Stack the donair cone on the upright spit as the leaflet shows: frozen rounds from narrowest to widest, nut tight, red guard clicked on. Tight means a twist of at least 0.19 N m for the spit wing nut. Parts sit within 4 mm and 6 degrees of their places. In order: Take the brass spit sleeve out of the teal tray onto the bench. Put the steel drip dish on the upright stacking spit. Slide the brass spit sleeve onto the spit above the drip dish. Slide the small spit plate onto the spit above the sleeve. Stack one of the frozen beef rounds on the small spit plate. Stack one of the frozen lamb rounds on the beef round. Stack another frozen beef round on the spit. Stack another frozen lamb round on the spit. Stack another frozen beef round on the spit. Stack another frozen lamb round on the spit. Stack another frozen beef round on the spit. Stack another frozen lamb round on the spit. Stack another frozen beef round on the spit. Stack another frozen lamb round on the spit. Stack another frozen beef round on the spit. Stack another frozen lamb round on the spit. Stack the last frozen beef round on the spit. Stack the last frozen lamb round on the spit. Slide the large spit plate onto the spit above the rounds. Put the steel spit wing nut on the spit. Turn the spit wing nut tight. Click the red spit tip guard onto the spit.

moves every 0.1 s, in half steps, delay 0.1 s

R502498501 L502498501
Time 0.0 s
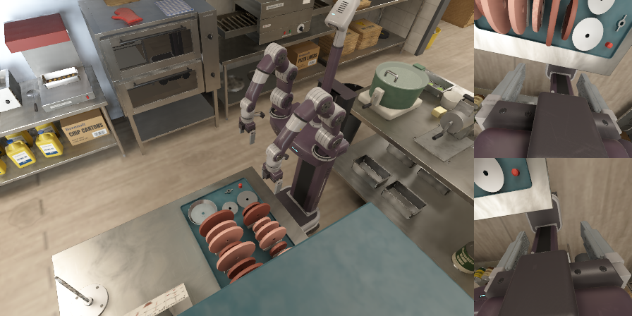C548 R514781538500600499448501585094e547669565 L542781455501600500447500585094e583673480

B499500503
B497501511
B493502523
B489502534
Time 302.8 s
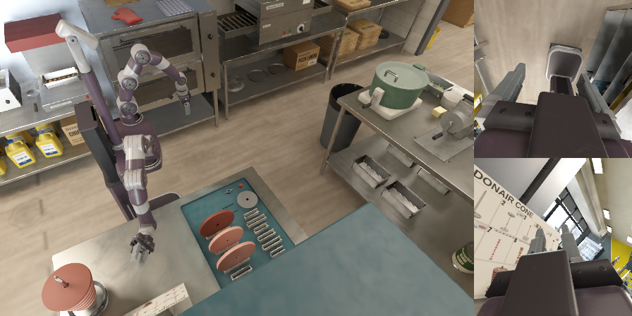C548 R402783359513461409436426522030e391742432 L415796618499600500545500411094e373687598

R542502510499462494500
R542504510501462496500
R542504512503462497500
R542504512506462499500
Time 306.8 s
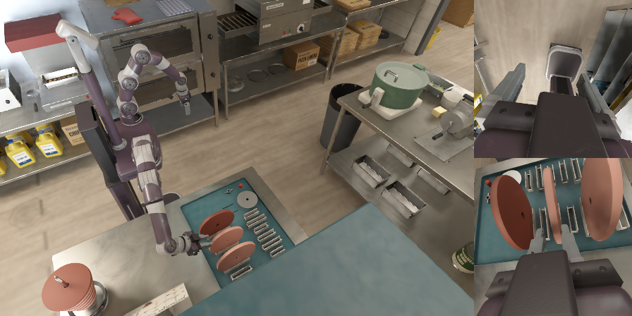C548 R469806393566564539550501414030e409736426 L415796619499600500545500411094e373687598

R524516506
R532524512498500499500
R533526516
R522520515
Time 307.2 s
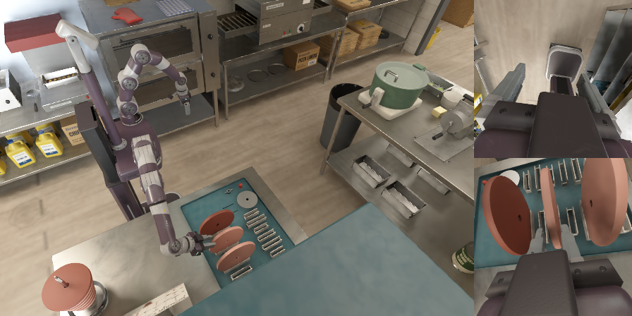C548 R473809394566564539550500414030e412738427 L415796618499600500545500411094e373687598

R508508508
hold
hold
hold
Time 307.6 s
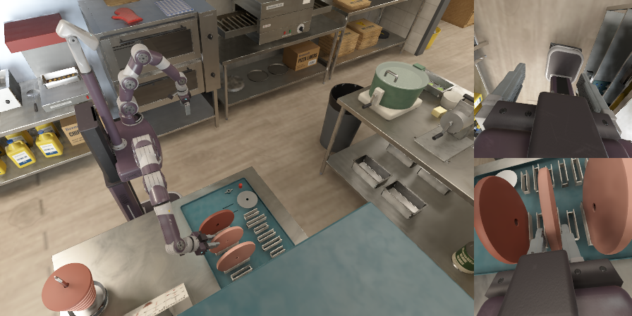C548 R477812396566564538550500414030e414740427 L415796619499600500545500411094e373687598

R499498502500500500470
hold
hold
hold
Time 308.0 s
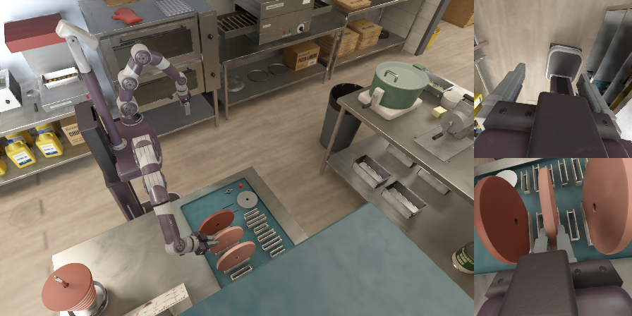C548 R477812396566564538550500414016e414740427 L415796618499600500545500411094e373687598

R499476502
R498442500
R498408500
R498388500501500498500
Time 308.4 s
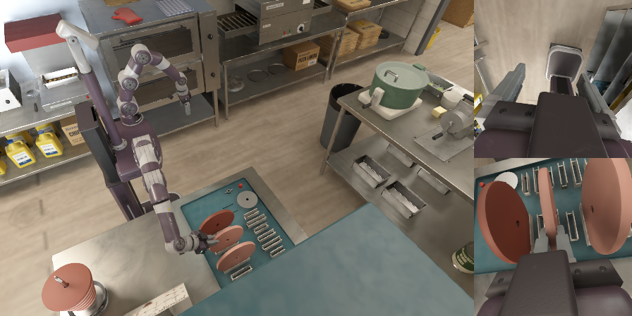C548 R477805396565565538550500413016e413732429 L415796618499600500545500411094e373687598

R498382500
R498384500
R500386498
R500386498
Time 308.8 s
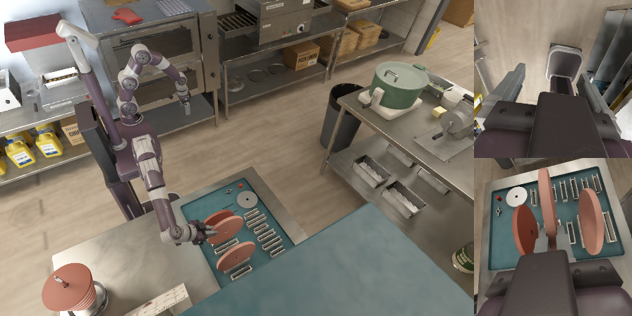C548 R476784396565565538550500414016e412722432 L415796619499600500545500411094e373687598

R492394494502506493500
R481414488507516486500
R469440485511522479500
R464466480513526478500
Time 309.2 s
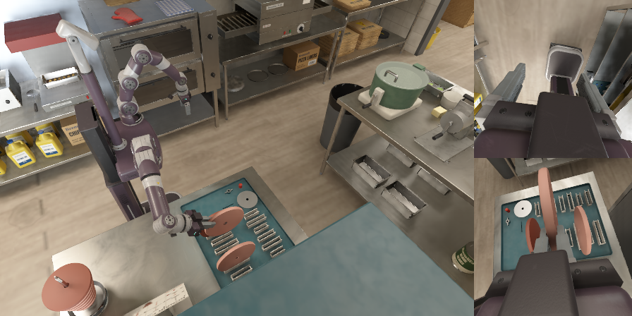C548 R475763395570561536545500411016e408713435 L415796618499600500545500411094e373687598

R463484478513526478500
R463490478513526478500
R461490477513526478500
R460486479512526476500
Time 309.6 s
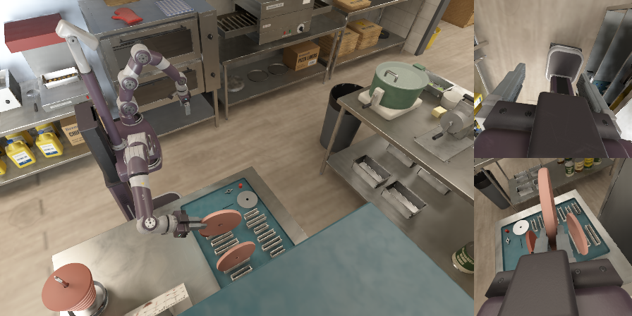C548 R467758389587543523524504403016e398709437 L415796618499600500545500411094e373687598

R460486479512526476500
R457488478512526476500
R457488478512526476500
R457488478512526476500
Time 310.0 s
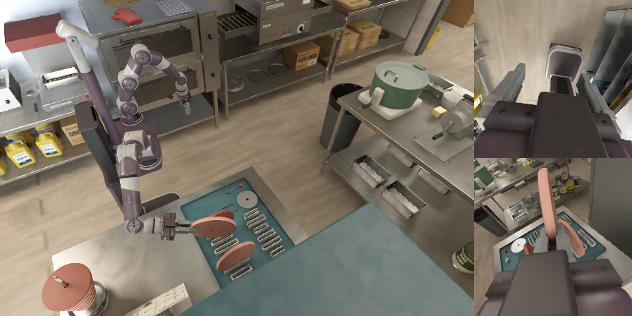C548 R458756383597525507504510401016e391708438 L415796618499600500545500411094e373687598

R458488480511526477500
R456488480511526477500
R453488479510524475500
R453488479510524475500
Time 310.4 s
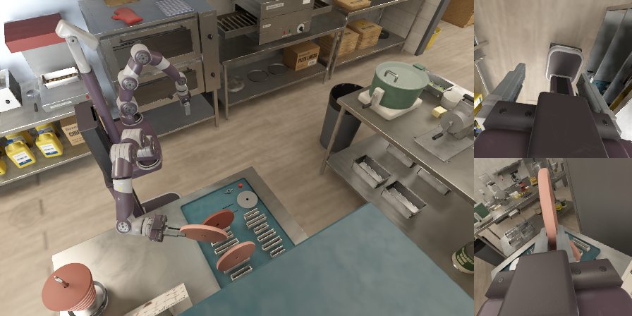C548 R448754378599508487486520403016e386708438 L415796618499600500545500411094e373687598

R453488479510526475500
R451486479508526475500
R449488480510526475500
R447488480510526475500
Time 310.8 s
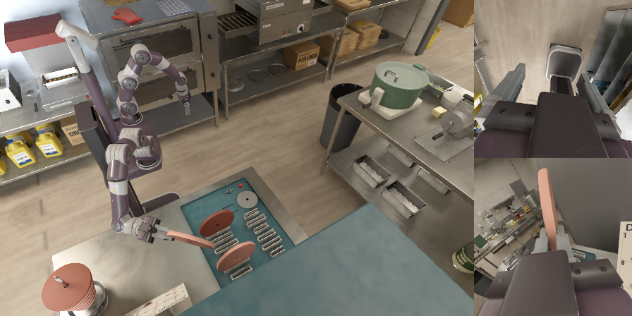C548 R439753373595493470473529408016e383708438 L415796618499600500545500411094e373687598

R448490482508526475500
R447488480508526475500
R446488481510524475500
R444490481510524475500
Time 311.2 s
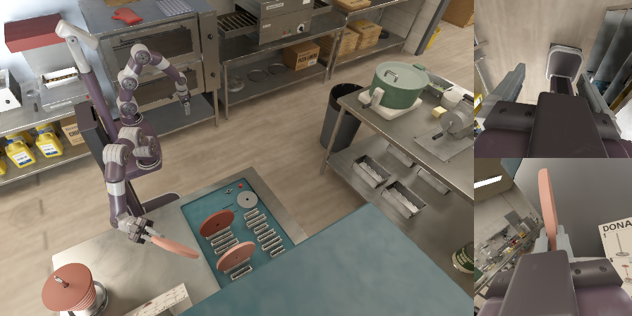C548 R425751367582479447460544420016e379709439 L415796618499600500545500411094e373687598

R444490483508526475500
R444490483508526475500
R442488484508524473500
R440490484508524473500
